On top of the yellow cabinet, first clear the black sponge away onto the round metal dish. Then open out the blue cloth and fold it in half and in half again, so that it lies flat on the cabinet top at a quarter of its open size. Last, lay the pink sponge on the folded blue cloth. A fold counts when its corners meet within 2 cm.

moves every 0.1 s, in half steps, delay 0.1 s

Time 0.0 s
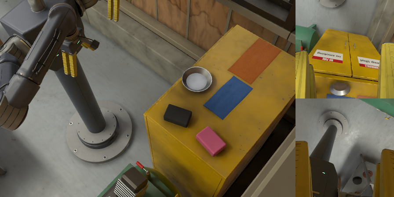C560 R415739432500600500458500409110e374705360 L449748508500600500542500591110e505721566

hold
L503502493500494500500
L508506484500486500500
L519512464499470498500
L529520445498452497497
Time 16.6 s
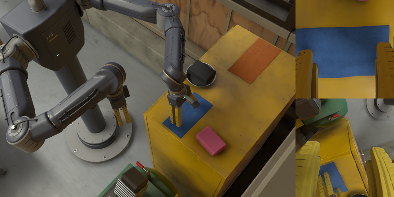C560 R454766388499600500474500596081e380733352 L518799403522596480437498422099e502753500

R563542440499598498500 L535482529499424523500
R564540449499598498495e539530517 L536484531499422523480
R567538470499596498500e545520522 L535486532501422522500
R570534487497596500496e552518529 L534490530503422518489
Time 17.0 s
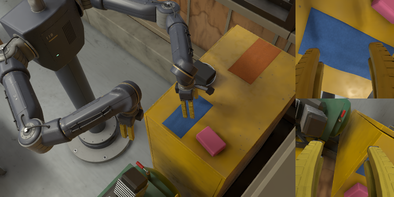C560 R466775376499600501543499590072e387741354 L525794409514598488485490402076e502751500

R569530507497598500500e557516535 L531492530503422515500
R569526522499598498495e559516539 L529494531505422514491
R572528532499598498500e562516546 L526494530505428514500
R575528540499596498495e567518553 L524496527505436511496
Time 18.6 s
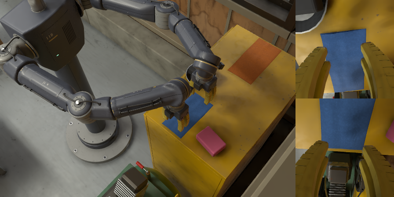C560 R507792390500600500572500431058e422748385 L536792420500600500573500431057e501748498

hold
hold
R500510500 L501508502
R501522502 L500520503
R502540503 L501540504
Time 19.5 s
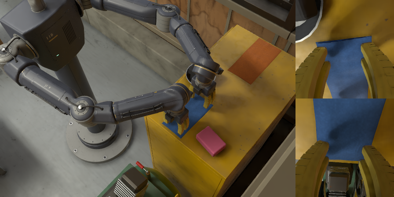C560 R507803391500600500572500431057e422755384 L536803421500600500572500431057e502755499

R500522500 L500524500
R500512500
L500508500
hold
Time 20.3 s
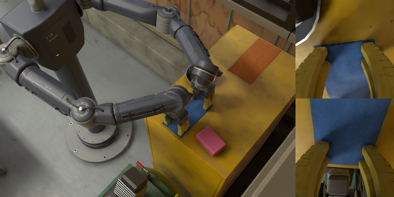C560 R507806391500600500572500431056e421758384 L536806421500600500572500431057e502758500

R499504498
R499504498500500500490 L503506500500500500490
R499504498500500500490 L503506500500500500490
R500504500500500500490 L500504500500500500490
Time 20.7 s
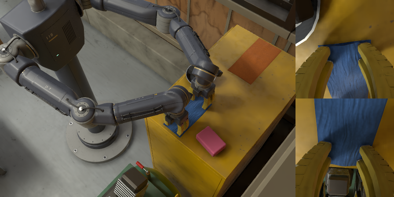C560 R507806391500600500572500431046e421758384 L536806421500600500572500431045e502758500

R500504500500500500490 L500504500500500500490
R502504499500500500490 L502504499500500500490
R502504499500500500492
L500504500500500500496
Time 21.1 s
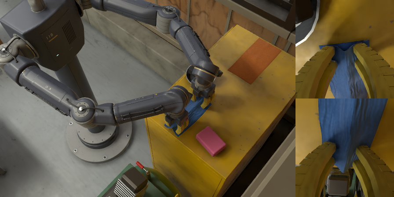C560 R507806391500600500572500431030e421758384 L536807421500600500572500431031e502758500

R499502498500500500490
R499502498500500500490
R500502500500500500490 L501502502500500500490
R500498500498500501490 L501500502500500500490
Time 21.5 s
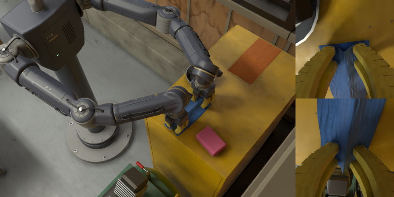C560 R507807391500600501572500431020e421758384 L536807421500600500572500431027e502758500

R500496500498500501490 L500498500500498500490
R500496500500500500491 L500496500500498500490
R500496500500500500494 L500496500500500500493
R500498500500500500494 L500498500500500500494
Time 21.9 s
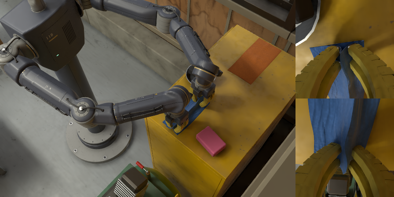C560 R507806391500600500572500431009e422758384 L536806421500600500573500431011e502758500

hold
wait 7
L500498500500500500514
L500496500
hold
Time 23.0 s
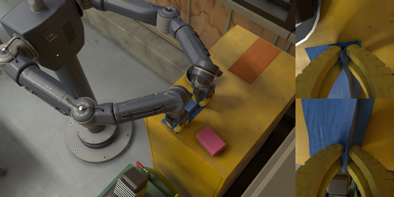C560 R507806391500600500572500431003e422758384 L536806421500600500573500431006e502757500

hold
hold
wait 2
L500502500500500500479
hold
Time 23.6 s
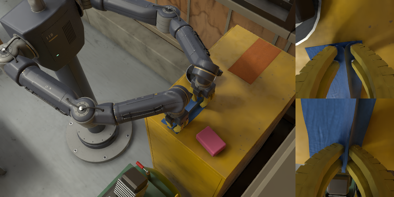C560 R507806391500600500572500431003e422758384 L536806421500600500573500431021e502757500

L500502500
hold
hold
hold
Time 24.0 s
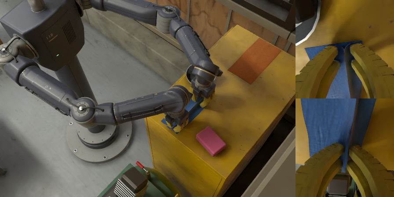C560 R507806391500600500572500431003e422758384 L536806421500600500573500431016e502757500

hold
hold
hold
R502488499499500498500 L502490499
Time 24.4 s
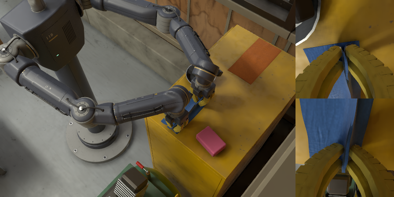C560 R507806391500600500572500431003e422758384 L536806421500600500573500431002e502757500

R503474498498500497500 L502478496498500497500
R507456495497500495500 L503458493497500495500
R509442496493502493500e499456498 L504442492495500493500
R511428492490502490500 L509426489490502490500
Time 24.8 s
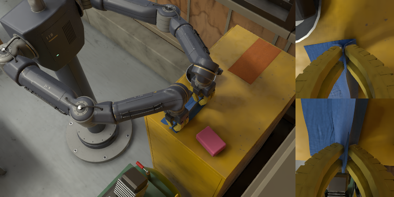C560 R507801390502600499572498431003e421755384 L536802421502600498573498431002e502755500

R512420489488500486500 L511418487485502486500
R516418484487500485500 L514414485484500484500
R519420482484500484500 L516416481484500484500
R524424475484500484500 L523420474484500484500
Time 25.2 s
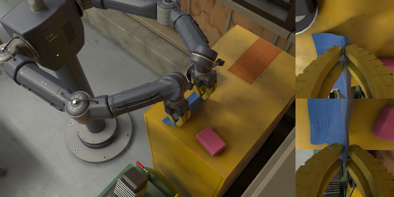C560 R510785388511599490571485431003e420744383 L538785418511599490571485432002e503747503

R530430469484500484500 L531430468484500484500
R533442464485500486500e503458515 L537442459486500483500
R535454463485500486500e506466518 L539458458487500485500
R528468467489502488500 L530472466490500490500
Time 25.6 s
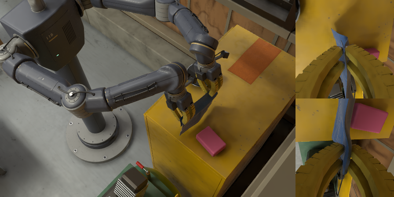C560 R516770382521596479569470434003e420735386 L545770411522595479569470434002e501740500

R521482478494500492500 L521484478493500493500
R512492489497500495500 L509494489
L503498498
hold
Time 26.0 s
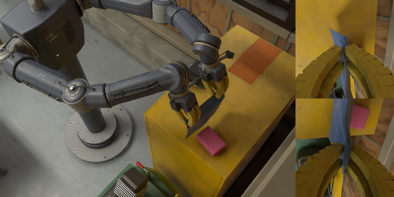C560 R521766377527593474567463435003e421732388 L549766406526593474567463436002e498738495

hold
hold
hold
hold
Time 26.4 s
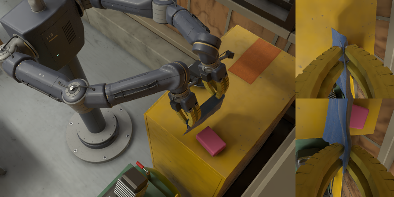C560 R521766377527593474566462435003e421732388 L549766406527593474567463436002e498738496

hold
hold
R500512500 L500514500
R497526502 L497526502
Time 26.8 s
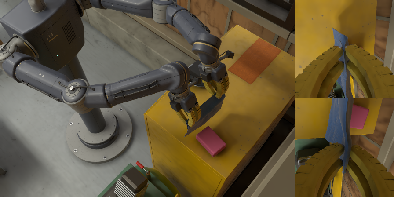C560 R521766377527593474566462435003e421732388 L549766406527593474567463436002e498738496

R484542516501500502500 L486542515
R470548531502500503500 L471546528502500503500
R457546543506500505500 L457548543506502505500
R450546548509500509500 L449544549509502509500
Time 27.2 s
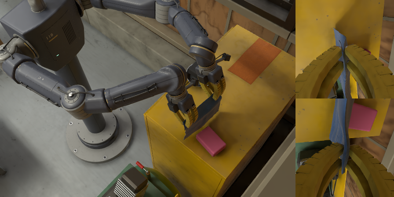C560 R518773380526593474566463435003e419737383 L546773409526593475567463435002e502744501

R449550549515500514500 L450552550512500514500
R455556547518500519500 L455556547517500520500
R463554538521500522500 L462554537522500524500
R469544532523500523500 L466546532525500524500
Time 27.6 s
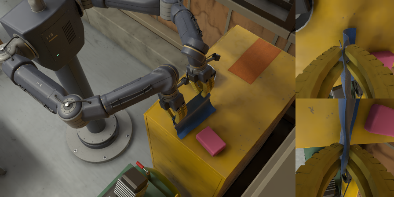C560 R508784390518597482569475432003e415743377 L536784419519597482569474433002e506750511

R471538528526500526500 L469538529526500526500
R471538528527500527500 L471538528526500526500
R474534529526500526500 L474534526525500524500
R476530525522500521500 L476530522522500524500
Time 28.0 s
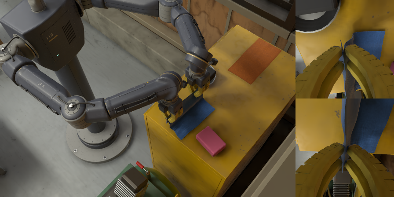C560 R501793396501600499571499430003e417746379 L530793426501600499572499430002e505749507

R484522516516500516500 L483520514517500517500
R490516510511500512500 L490514510510500510500
R495516503506500508500 L496514505506500505500
R498520501 L498520501
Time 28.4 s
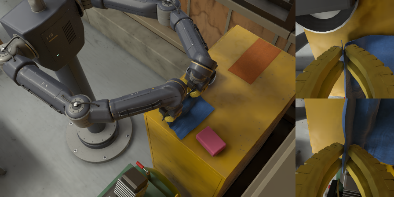C560 R497798400488599512570517431003e419749382 L526798429488599511571516431002e503748503

R502524499499500498500 L500524497500500500500
R500522500495500493500 L500524500497500495500
R495524503490500490500 L495524506490500490500
R491524509485500486500 L490524510485500486500
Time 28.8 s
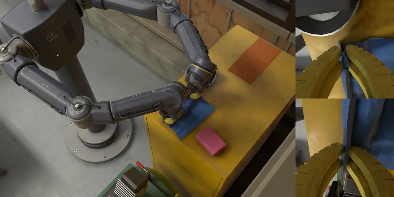C560 R497802400488599512570516431003e419752381 L526802429488599512571517431002e503751503

R489520513484500484500 L490520514484500484500
R486516512487500485517 L489518513485500486520
R489512508 L491512509491500491500
R493508507498500497535 L493508507496500498538
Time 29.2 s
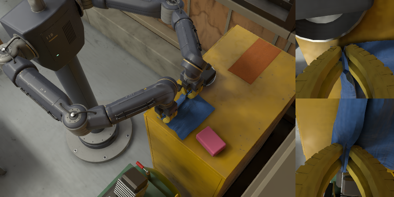C560 R495806402499600501571502430003e414757375 L524807431499600502572502430002e507759514

R494504509 L491504509
R488500511500500500534 L488502511501500502536
R485502513501500502500 L486502515
R485504513 L486504515
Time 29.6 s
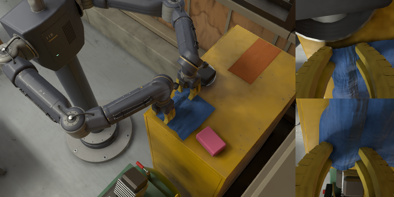C560 R493807404501600500571499430048e413758374 L522807433500600500572500430045e508760518

R486504515 L486504515
R486504512 L486504512
hold
R497504502 L498504504
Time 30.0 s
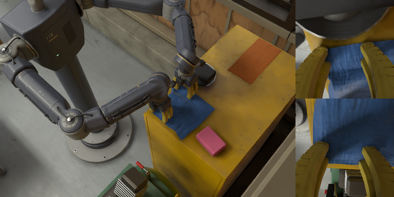C560 R490806407501600500571500430057e412758372 L519807436500600500572500430056e509760521

hold
L501504502500500500500
hold
hold
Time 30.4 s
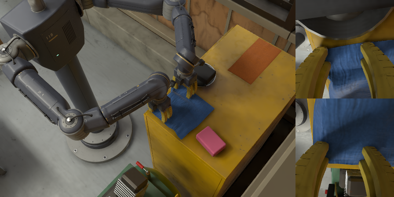C560 R490806407500600500571500430057e411758372 L518807436500600500572500430056e509761521

R498504497500496500500 L503504500500502500500
R496504491500494500500 L507504500500504500500
R494504487498494501500 L508504501500506500500
R495504486498494501500 L508504501500506500500
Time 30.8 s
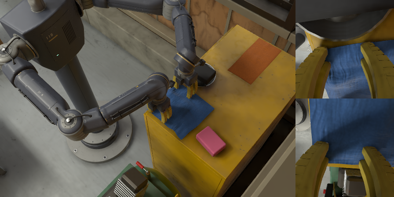C560 R489806406501600500573500432057e411758372 L519807436500600500570500429056e509760521

R497504490 L508504501
R499502491501498502500 L507502500502504499500
R498492494e499502498 L504494499
R499478496500498500500 L502480499
